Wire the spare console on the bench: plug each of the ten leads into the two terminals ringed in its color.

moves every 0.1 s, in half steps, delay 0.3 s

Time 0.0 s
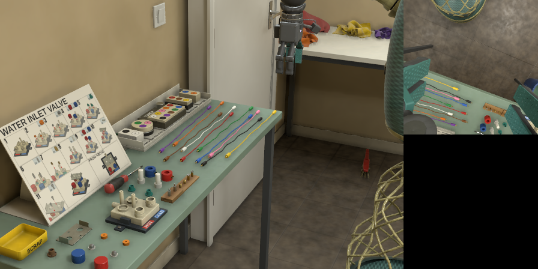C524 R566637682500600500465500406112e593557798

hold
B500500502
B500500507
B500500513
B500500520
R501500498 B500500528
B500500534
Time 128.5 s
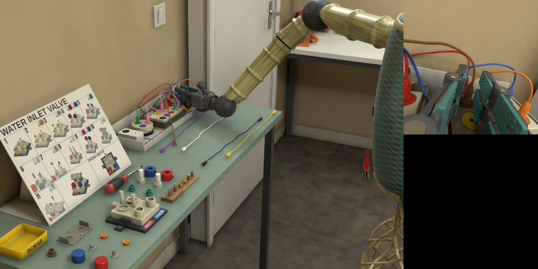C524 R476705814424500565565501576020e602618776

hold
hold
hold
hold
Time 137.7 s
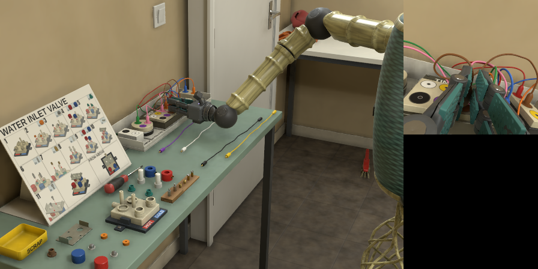C524 R471704777415500553553500585010e605626778

R500506500500500500500
R499502502
hold
hold
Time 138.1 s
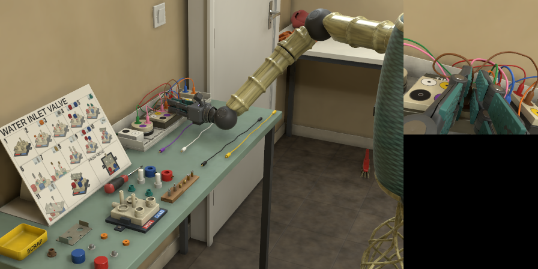C524 R471705777416499554554500584010e605627778

R500500500
hold
hold
hold
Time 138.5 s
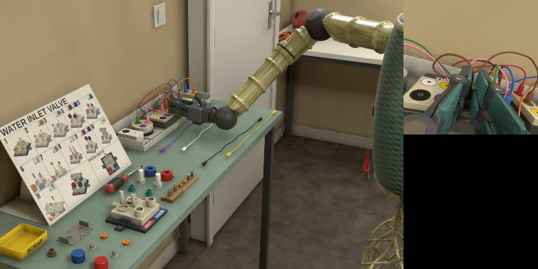C524 R471705777415499553553500585010e605627778

R499500497500500500510
hold
hold
R500498500
hold
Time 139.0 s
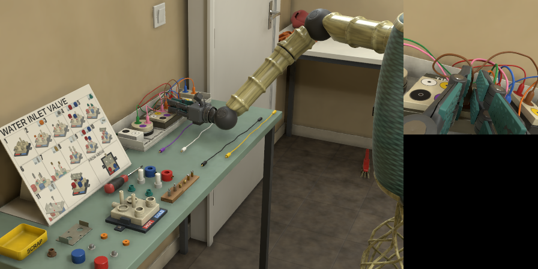C524 R471705777415499553553500585011e605627778

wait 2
R527496483501500498500
R556492472503498492500
R573490482506496477500
R577490498509492459500
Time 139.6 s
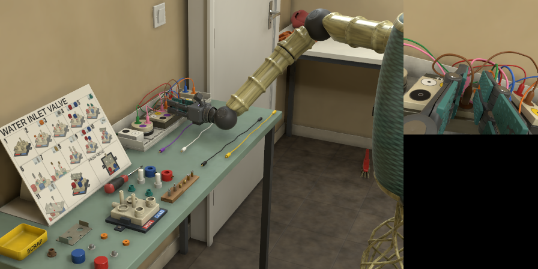C524 R470705777415500553553500585020e605627778

R573492507511490447500
R572494513512488443500
R568496516512488443500
R570496517513488441500e530386493
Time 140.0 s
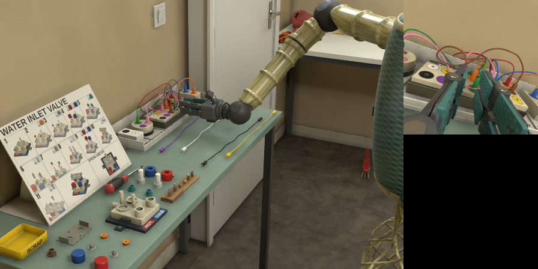C524 R484704774415512551550488586020e615617784

R570496517513486441500e510374476
R571496515511486441500e497370463
R575496516511484442500e485368449
R578496519508480444500e473366434
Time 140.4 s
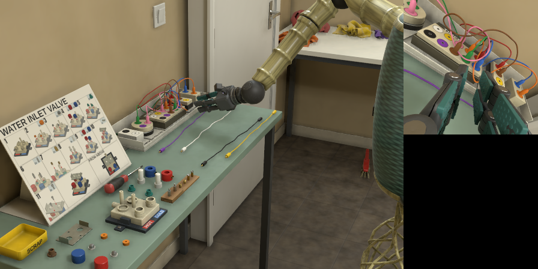C524 R500703777421541546532463587020e625596785

R582498521506476443500e460366417
R582498521506474445500e443372399
R584500521502470448500e428386386
R585502522497466451500
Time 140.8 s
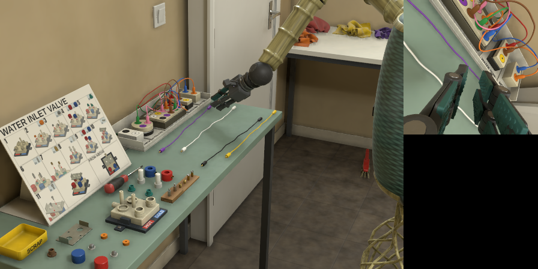C524 R516703781438566541501448586020e624570776

R585502522494462454500
R585504524492460455500
R585506524489458458500
R585506522486458460500
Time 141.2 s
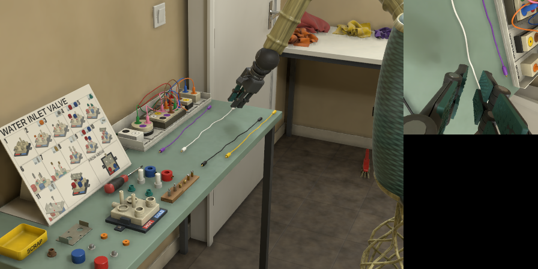C524 R534703785457585530463453581020e613548757

R588510521486458460500
R584512521485458461500
R566520516487466468500
R545526511491476476500
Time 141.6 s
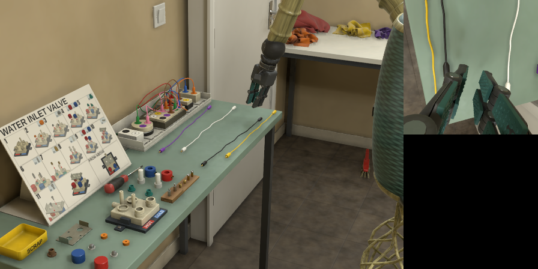C524 R552705789478597513430475567020e601542742

R523520506496488486500
R508506503497496495500
hold
hold
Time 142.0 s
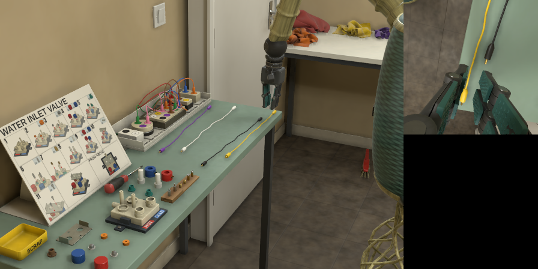C524 R565708793496600501413496549020e594547739

hold
hold
R504520518502498501500
R507540536
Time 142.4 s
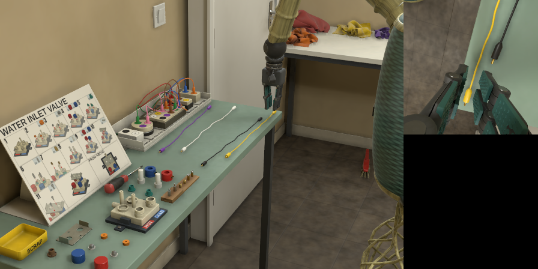C524 R567710793500600499411500546020e593548740

R506548532
R502540513
R500520500
hold
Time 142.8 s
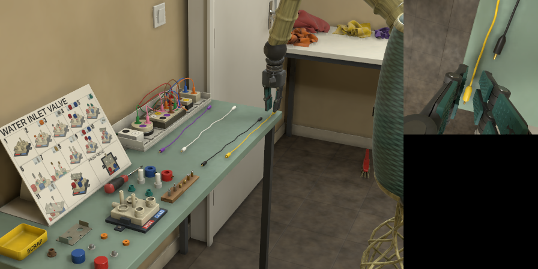C524 R568714797500600500411500545020e593552743

hold
hold
R500500500500500500480
hold
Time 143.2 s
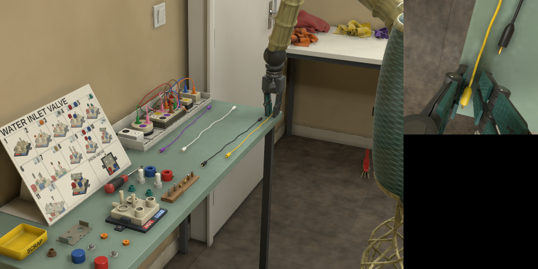C524 R568719799500600500411500545020e592556746

hold
hold
R499494497
R494466498501502503500
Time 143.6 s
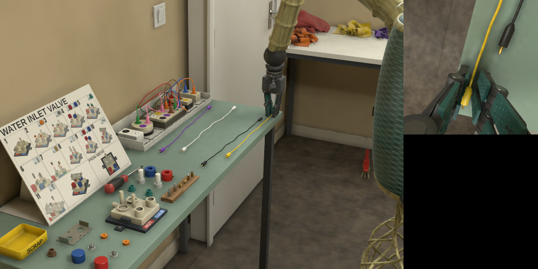C524 R568719799500600500411500545010e592556746

R487438500504508506500
R468436502510522516500
R449450506515536526500
R440466510517544531500
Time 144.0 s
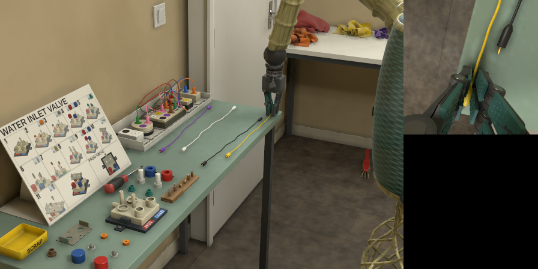C524 R568719799500600500411500545010e593554745

R440472510518544533500
R440474510518544535500
R439472507518544535500
R436474508515542537500
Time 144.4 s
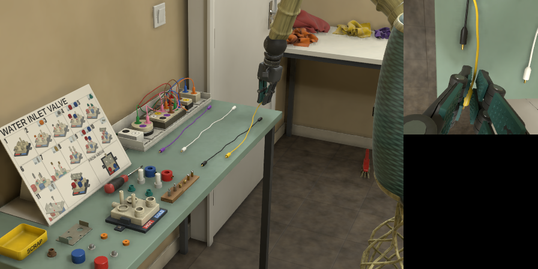C524 R558706800485598512426481564010e598545742

R434480508512540540500
R432484509509538543500e594544598
R430484508508536547500e596566605
R429486506505534550500
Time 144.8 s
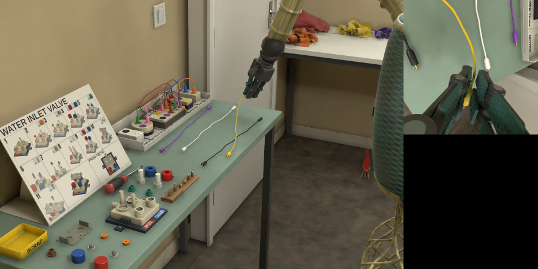C524 R547701802470591529453459578010e608543748

R427488505502530551500
R428490508500526552500
R428494508498522556500
R429496506498520558500e536628564
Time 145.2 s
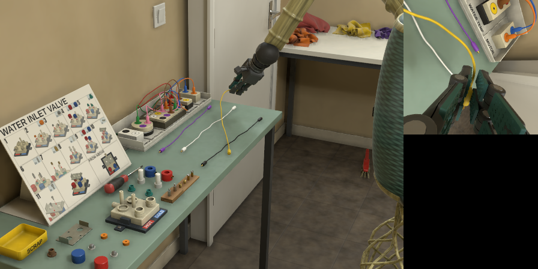C524 R532697803454576545492445583010e625555768

R429498506496516558500e516624547
R429500504496514558500e499618534
R431502505495514559500e483608520
R429502504495514559500e466600508
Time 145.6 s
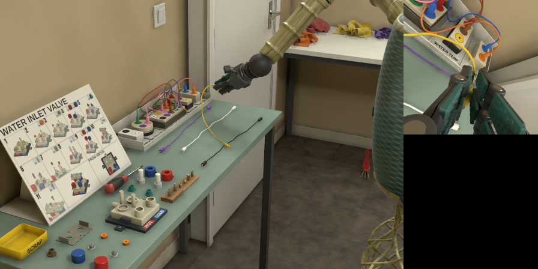C524 R516696804439557555528451582010e635579784

R429504504496512558500
R429508506499510554500
R433512512498508550500
R446516516501502536500
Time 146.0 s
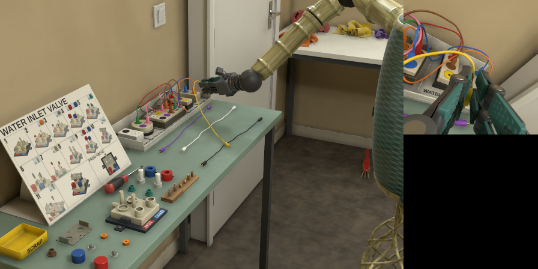C524 R499696806427528563558475578010e631601788

R464518520504496520500
R484512511
R497504503501498503500
hold
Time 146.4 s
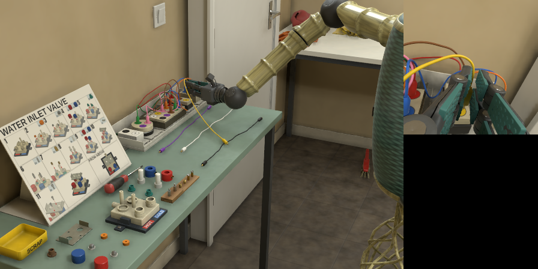C524 R485698809426503567567498574010e619618785

hold
hold
hold
hold
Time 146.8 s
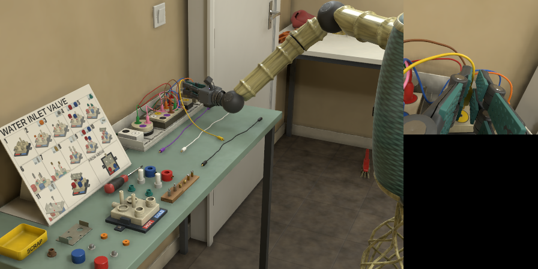C524 R483700811424500566566500576010e618621785

hold
hold
hold
hold
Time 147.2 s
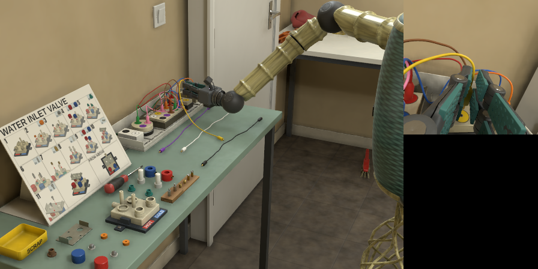C524 R483700811424500565565500576010e618621785

hold
hold
hold
hold
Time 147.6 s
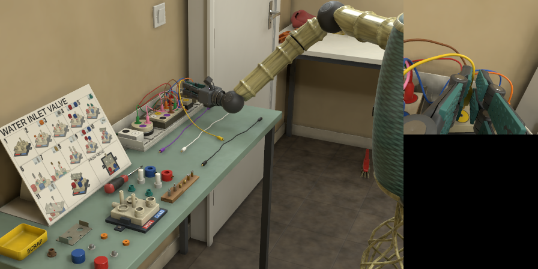C524 R483700811424500565565500576010e618621785

hold
hold
hold
hold
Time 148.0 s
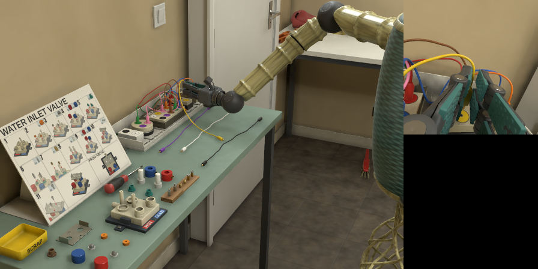C524 R483700811424500565565500576010e618621785

hold
hold
hold
hold
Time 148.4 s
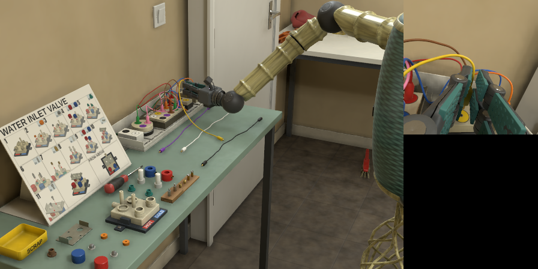C524 R483700811424500565565500576010e618621785

hold
hold
R501500498
R501506498
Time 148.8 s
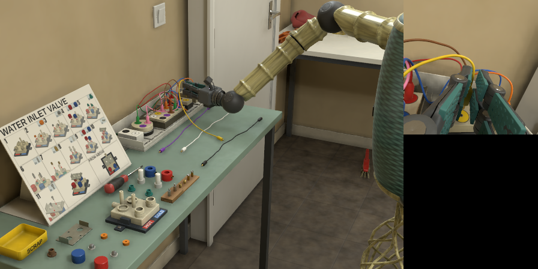C524 R483700811424500565565500576010e618621785

R501514498498500499500
R501516498
R501514498
R501514498
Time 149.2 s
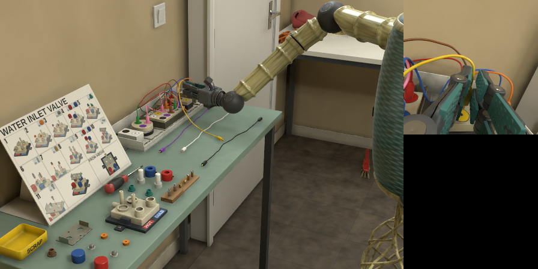C524 R483700811424500565565500576010e618622785

R501518496499500497500
R501526496497500497500
R501532496495500496500
R501530496
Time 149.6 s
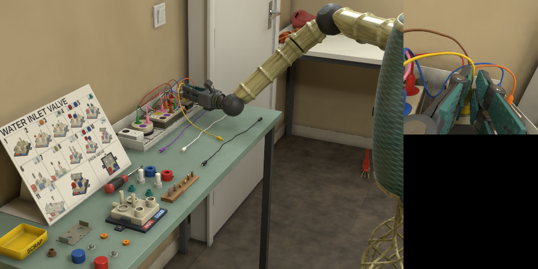C524 R483703811424500565565500576010e617624784

hold
R501512496497500497500
R501502498501500498500
R501500498
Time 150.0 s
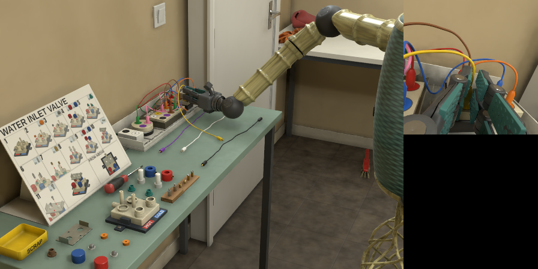C524 R483705811425500566566501575010e616625784

R501500498500498500500
hold
hold
R499500497498500499510
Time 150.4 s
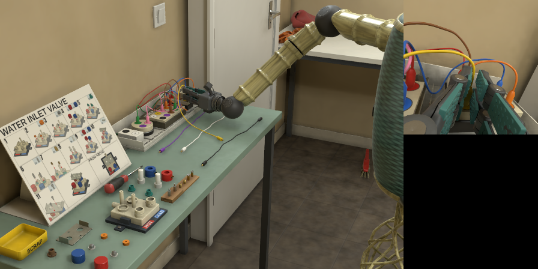C524 R483705811425500566566500575010e616625784

hold
hold
hold
hold
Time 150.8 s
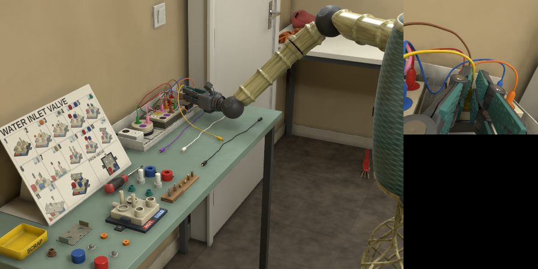C524 R483705811424500566566500576010e616625784

hold
R501498498
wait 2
R522494478499500497500
R542490455496502494500
R544486437485506482500
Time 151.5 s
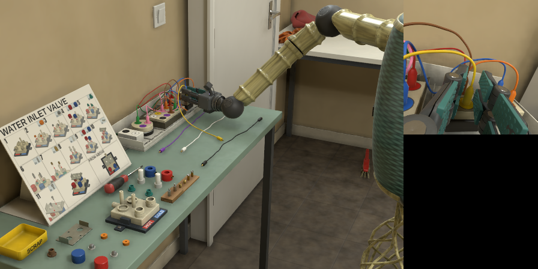C524 R483705810424500566566501576020e616625784

R533488431473508468500
R523490430467510460500
R519492430464510456500
R517494430462510456500
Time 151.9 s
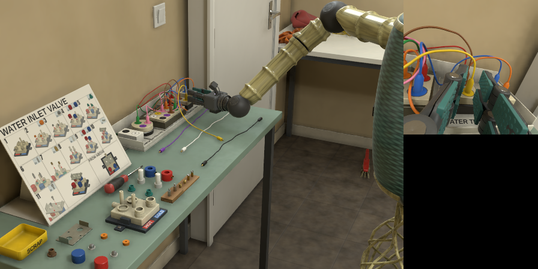C524 R489704804425505566566500575020e621620786

R517494430460510455500
R518496428460510455500
R518498426458510456500
R519502424457510458500
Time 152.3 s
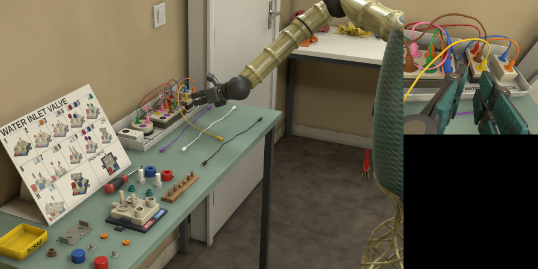C524 R495702788439546564572498570020e622606786

R519504422454508460500
R521508418451508463500
R519508416450508467500
R521512416450508467500
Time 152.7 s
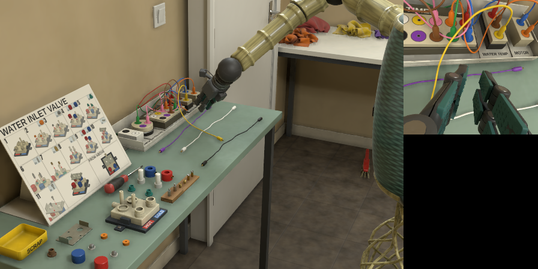C524 R499702773462578549575495566020e617594781

R520516420451508469500
R516526434461506477500
R511530453474504483500
R506520475
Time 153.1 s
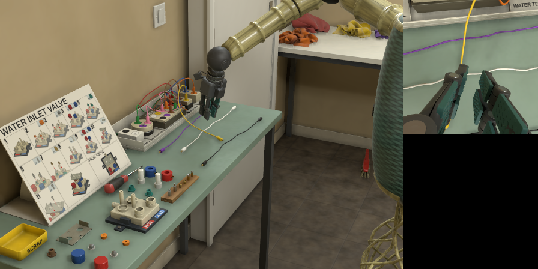C524 R503704758484596524577497563020e613594779

R501506490
R501498498498500499500
hold
R498500499
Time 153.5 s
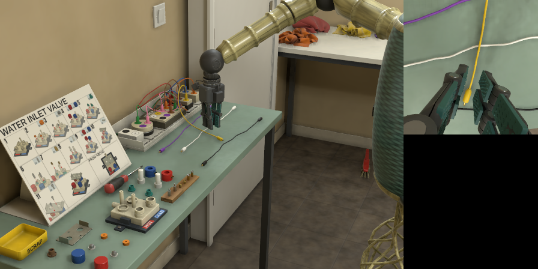C524 R506709746500600500580500561020e610600779

hold
hold
R501498498
hold
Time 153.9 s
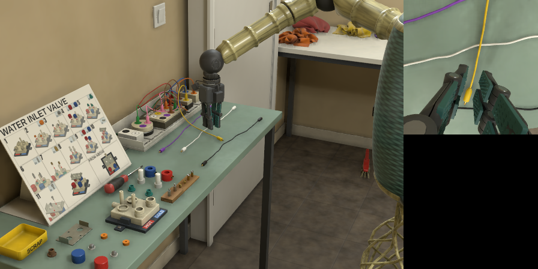C524 R506709746500600500580500561020e610600779

hold
R517520487
R531542477
R525548483
R511538493
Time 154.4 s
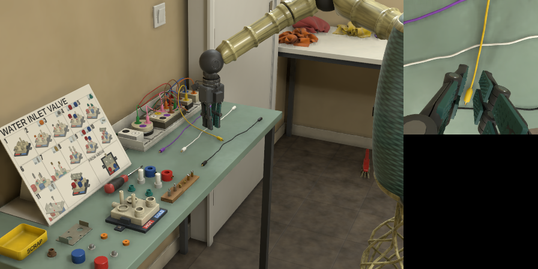C524 R506709746500600500580500561020e610600779

R503522499
hold
hold
R501498498
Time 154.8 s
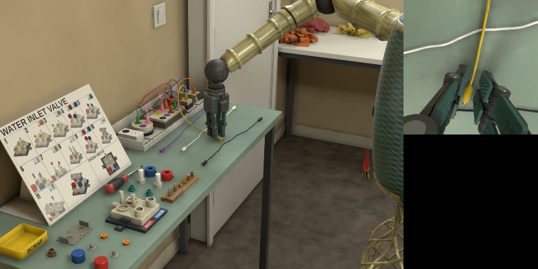C524 R511717742500600500580500560020e610603780

R499500497502500501480
hold
R500498500500500500500
hold
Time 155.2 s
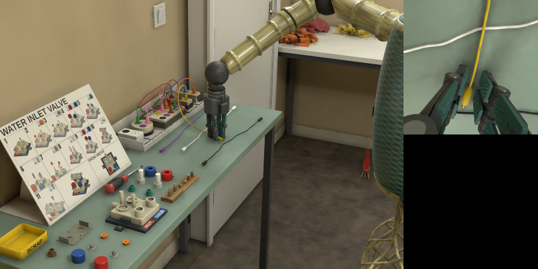C524 R511719742500600500580500560020e610604780

R500494500
R495466503502500501500
R485438508505500504500e510474501
R453436527518500508500
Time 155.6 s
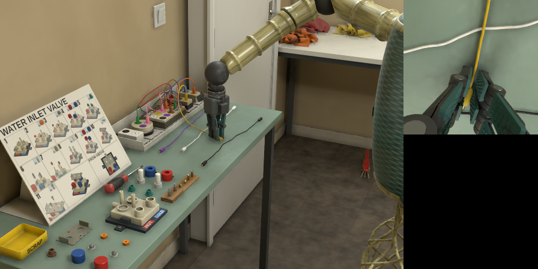C524 R511719742500600500580500560010e610604780

R420452545531500514500
R395464558540498519500
R386468565546498521500
R384464569547498524500
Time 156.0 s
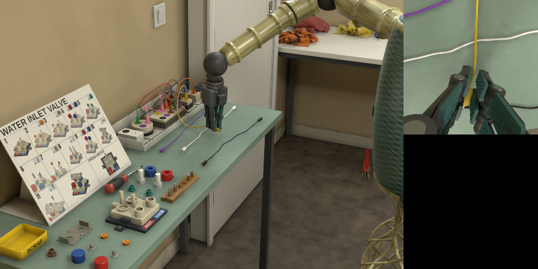C524 R507709745497600506580499560010e610599779

R384464569549498525500
R384464569549498525500
R385464567549496525500
R391464563549496529500e436518445
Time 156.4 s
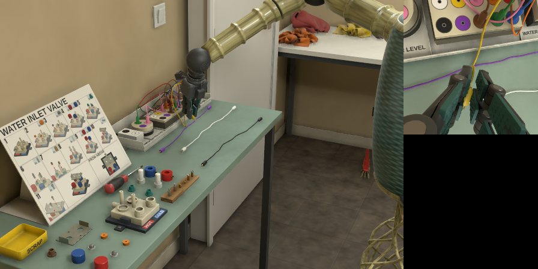C524 R486703757485594531580493560010e596593768

R404466555553496532500
R431470538551494538500
R460476518549490542500
R502484494544488544500
